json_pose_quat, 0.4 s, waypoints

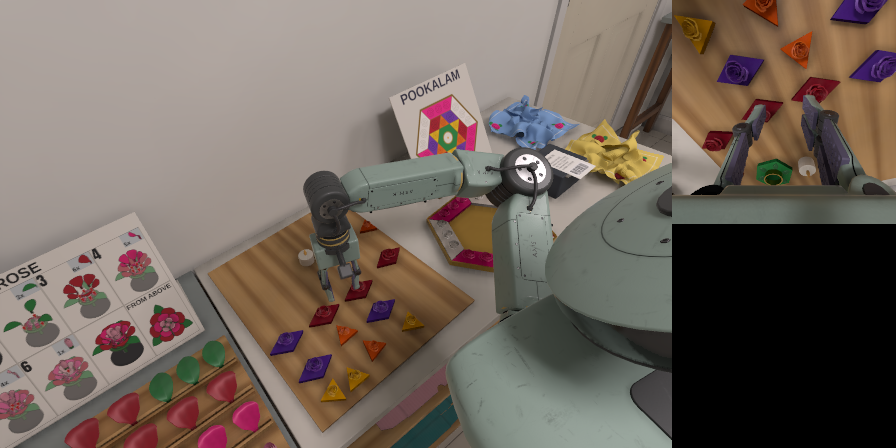R 575 155 82, 0 0 -100, 16 99 0, 46. Base. Camera 66 314 761, 69 -23 -68, -41 -90 -12
{"arm": {"position": [0.575, 0.155, 0.082], "rotation": [0.001, 0.079, 0.997, -0.002], "gripper": 0.046}, "base": [0.000, 0.000, 0.000]}

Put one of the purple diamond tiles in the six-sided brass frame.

{"arm": {"position": [0.550, 0.305, 0.070], "rotation": [0.002, 0.059, 0.998, 0.001]}}
